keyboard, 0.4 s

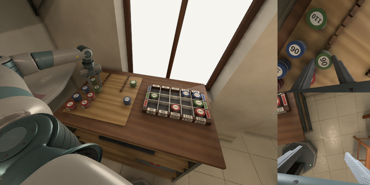R 518 295 68, 0 100 0, 82 0 -57, 128. L -314 523 611, 0 100 0, 87 0 50, 51. Base. Head 35 43. Camera 579, 0 69 72, 100 0 0

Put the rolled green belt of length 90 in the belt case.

L> r28 x10
